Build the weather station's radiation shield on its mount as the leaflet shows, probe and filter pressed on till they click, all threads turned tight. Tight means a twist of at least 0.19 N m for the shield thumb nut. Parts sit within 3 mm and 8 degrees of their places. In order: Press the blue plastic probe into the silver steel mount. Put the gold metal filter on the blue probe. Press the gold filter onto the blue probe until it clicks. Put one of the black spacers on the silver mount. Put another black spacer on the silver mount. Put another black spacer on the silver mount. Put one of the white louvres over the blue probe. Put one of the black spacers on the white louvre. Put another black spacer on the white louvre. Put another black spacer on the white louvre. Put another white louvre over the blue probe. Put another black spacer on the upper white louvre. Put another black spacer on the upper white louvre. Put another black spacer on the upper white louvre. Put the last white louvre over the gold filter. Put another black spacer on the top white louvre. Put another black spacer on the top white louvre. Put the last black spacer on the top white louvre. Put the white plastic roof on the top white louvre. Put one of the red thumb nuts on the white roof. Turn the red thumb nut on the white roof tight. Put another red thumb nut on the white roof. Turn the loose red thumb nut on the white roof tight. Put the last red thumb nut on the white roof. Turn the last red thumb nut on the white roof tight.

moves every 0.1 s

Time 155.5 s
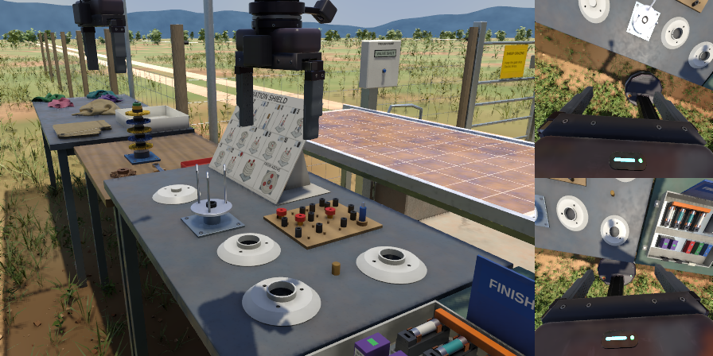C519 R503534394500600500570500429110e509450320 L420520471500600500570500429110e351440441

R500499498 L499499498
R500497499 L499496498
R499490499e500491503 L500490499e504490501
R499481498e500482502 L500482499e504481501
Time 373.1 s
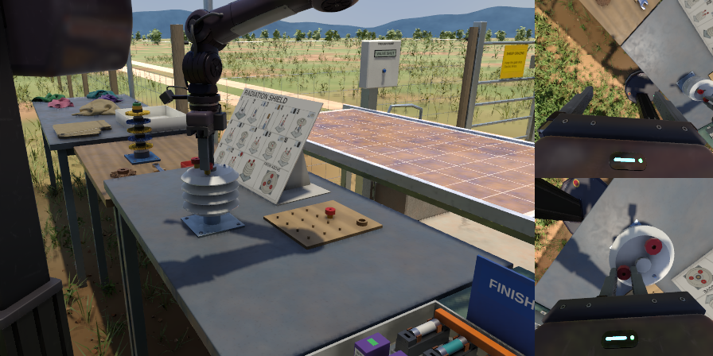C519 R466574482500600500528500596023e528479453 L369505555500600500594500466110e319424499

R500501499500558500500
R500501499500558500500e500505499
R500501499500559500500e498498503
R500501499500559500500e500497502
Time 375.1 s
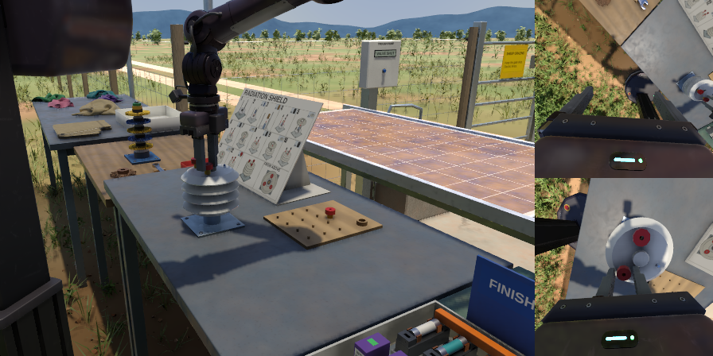C519 R466574482500600500543500591031e528475455 L369505555500600500594500466110e319424499

R500499499500442500500e498491505
R500500498500442500500
R500500499500442501500e498490504
R500499499500442501500
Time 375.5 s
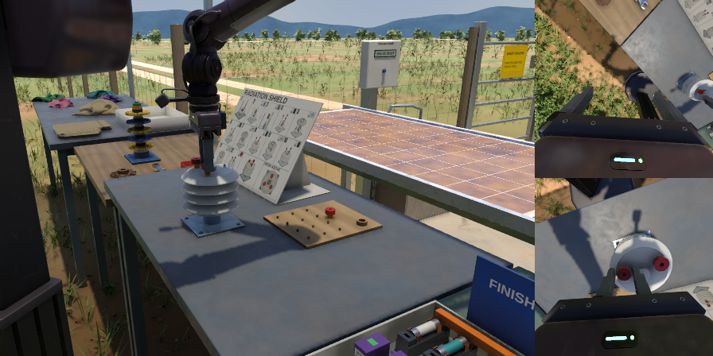C519 R466574482500600500457500590031e527471457 L369505555500600500594500466110e319424499

R500499499501442500500
R500500498500442500500e496492506
R500500499500442500500
R500500499500442500500
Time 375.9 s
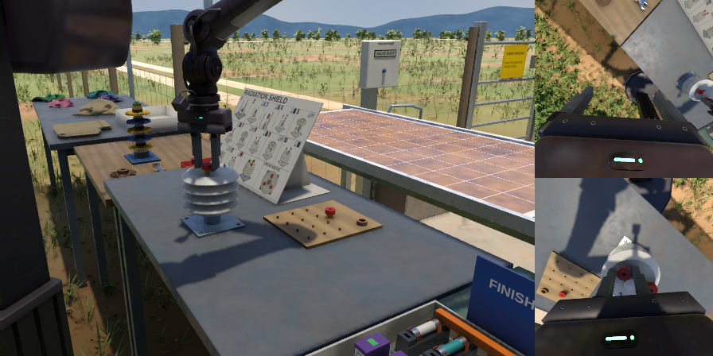C519 R466574482500600500403500523031e525468459 L369505555500600500594500466110e319423499

R500500499500442500500e497489504
R501499499500442500500e500496500
R500499498500442500500
R500499498500442501500
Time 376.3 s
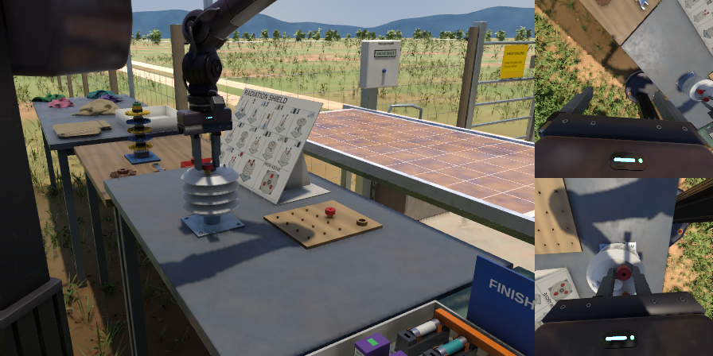C519 R466574482500600500421500439031e524466460 L368505555500600500594500466110e319424499

R500500499500442501500e502502498
R500500499500442500500
R500500499500442500500e499500501
R500499499500442500500e502502498
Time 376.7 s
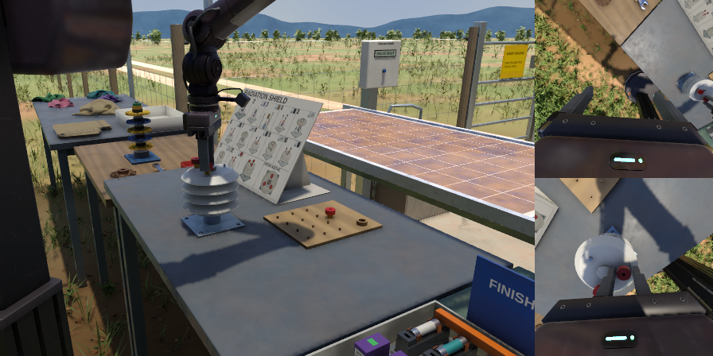C519 R466575482500600500498500400031e524465460 L369505555500600500594500466110e319424499

R500499498500446500469
R500500498500467500500
R501500499500489500500
hold
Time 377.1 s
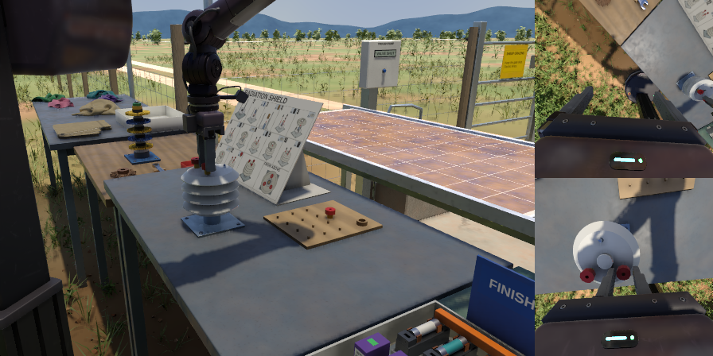C519 R466574482500600500548500412029e524465460 L368505555500600500594500466110e319423499

hold
hold
hold
hold
R500500499501525500500
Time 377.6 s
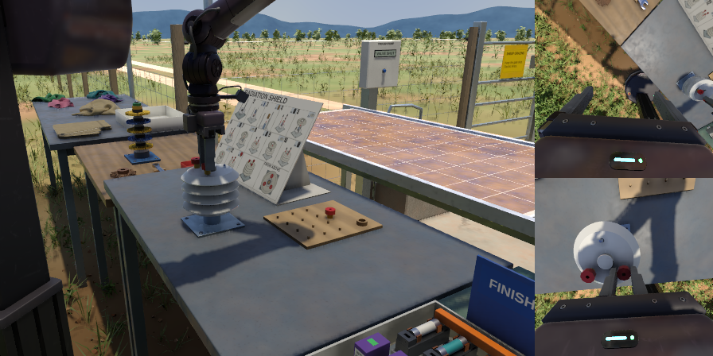C519 R466574482500600500543500410024e524465460 L368505555500600500594500466110e319423499

R500500499501549500500
R500500499500557500500
R500500499500558500500e503508496 Le503501502
R500500499501558500500
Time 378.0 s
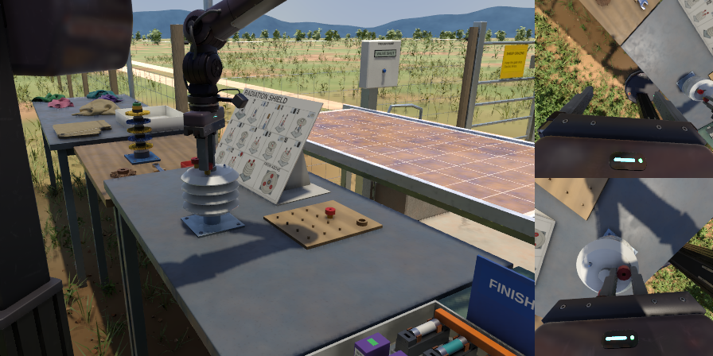C519 R466574482500600500459500409024e526469458 L369505555500600500594500466110e319424499

R500500499500558500500
R500500499500558500500
R500500499500558500500e501506498
R500500499500558500500
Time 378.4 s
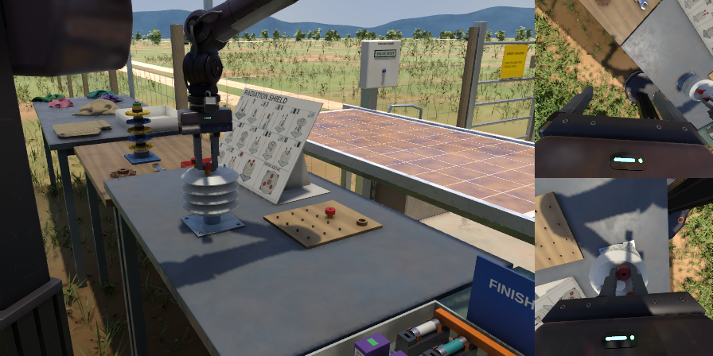C519 R466574482500600500403500475024e527473456 L369505555500600500594500466110e319424499

R500500499500558500500
R500500499500558500500
R500500499500558499500e500507500
R500500499500558499500
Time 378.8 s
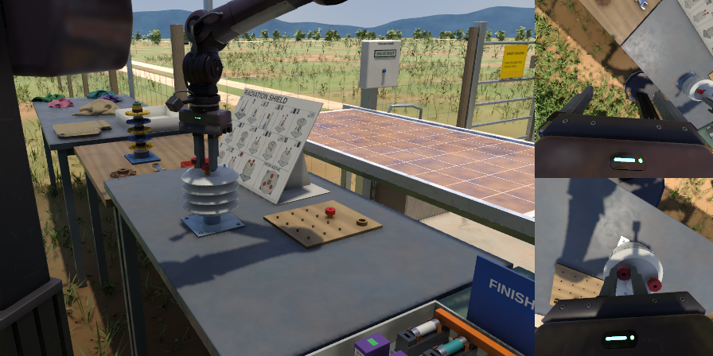C519 R466574482500600500419500559024e528477454 L369505555500600500594500466110e319424499

R500500499500558500500
R500500499500559500500e501506498
R500500499500558500500
R500500499500558500500e498498503
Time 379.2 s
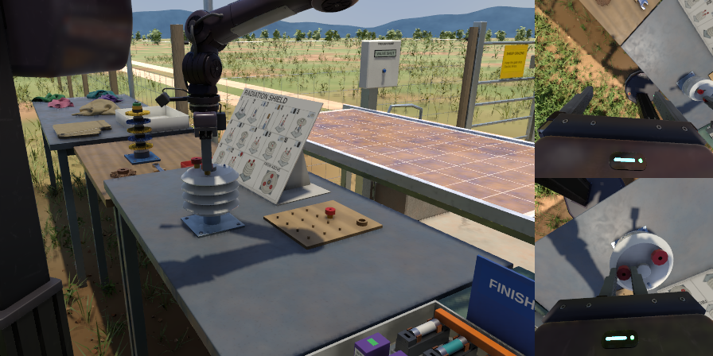C519 R466575482500600500495500600024e529480453 L369505555500600500594500466110e319424499

R500500499500558500500e500495503
R500500499500558500500
R500500499500558500500e500505499
R500500499500558500500e499496503
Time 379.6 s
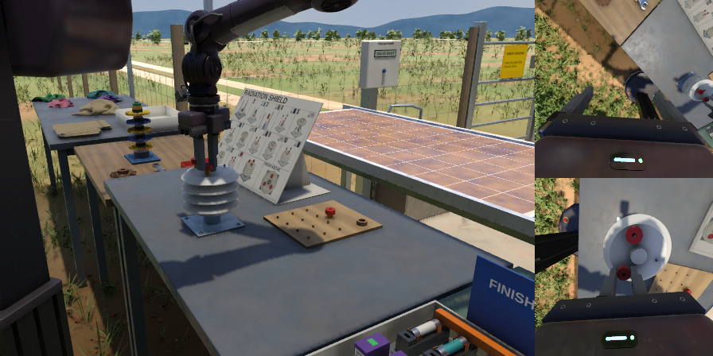C519 R466575482500600500575500567024e528480453 L369505555500600500594500466110e319424499

R500500498500558500500
R500500498500558500500e502503498
R500500499500554500510
R500500499500533500508
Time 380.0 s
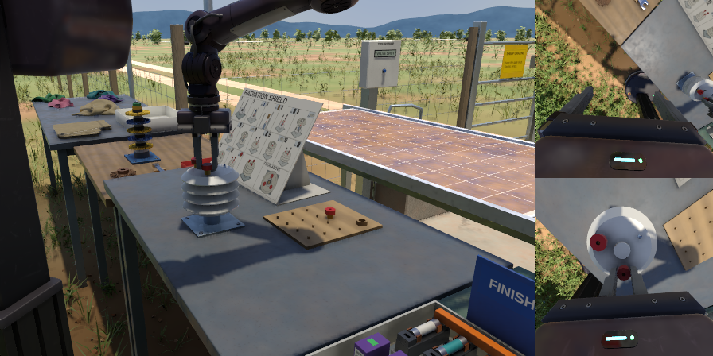C519 R466575482500600500600500492024e528480453 L369505555500600500594500466110e319424499

R500500499500512500500
hold
hold
hold
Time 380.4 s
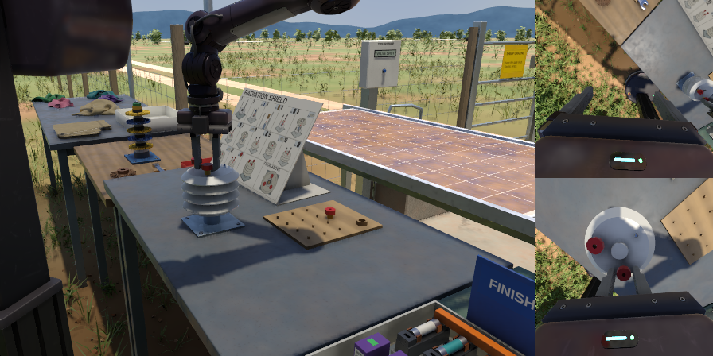C519 R466575482500600500599500487032e528481453 L369505555500600500594500466110e319424499

R500499498500496501500
R500499498500475501500e499496501
R500499498500453500500
R500499499501444500500e497491505
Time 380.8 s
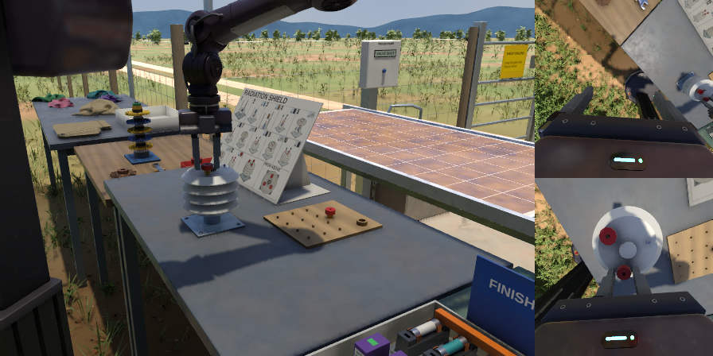C519 R466575482500600500594500534032e528480453 L369505555500600500594500466110e319424499

R500500499501442500500
R500500499500442500500
R500499499500442500500
R500499499500442500500e498491505
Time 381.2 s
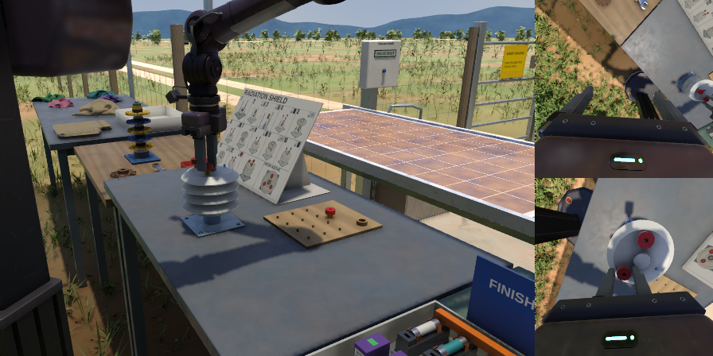C519 R466575482500600500532500595032e528477454 L369505555500600500594500466110e319424499

R500500499500442500500
R500500499500442500500
R500499499501442500500e499491504
R501499499501442500500
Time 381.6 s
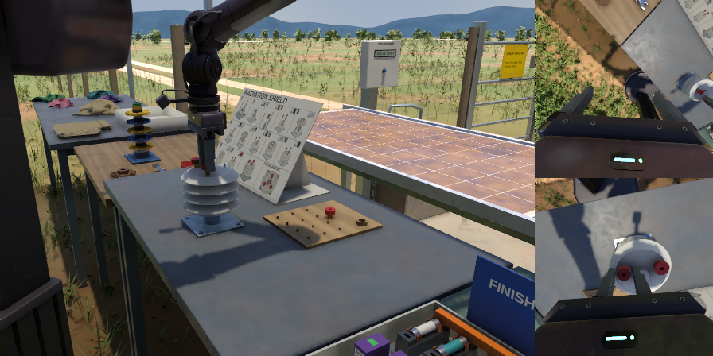C519 R466575482500600500447500585032e527473456 L369505555500600500594500466110e319424499

R500499499500442500500
R500500498500442500500e496491506
R500500499500442500500
R500499499500442500500
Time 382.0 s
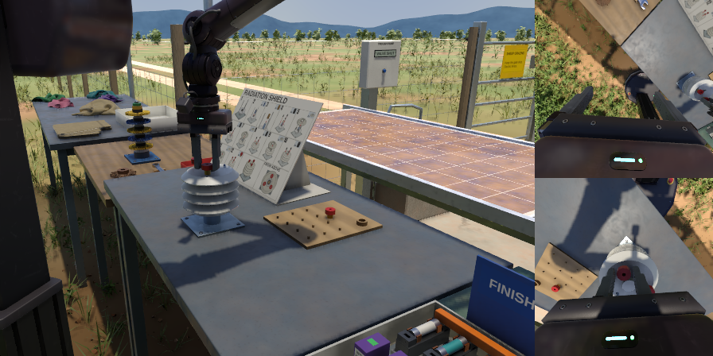C519 R466575482500600500401500512032e526469458 L369505555500600500594500466110e319424499

R500499499500442500500e497489504
R500500499500442500500
R500500499500442500500e500501500
R500499498500442500500
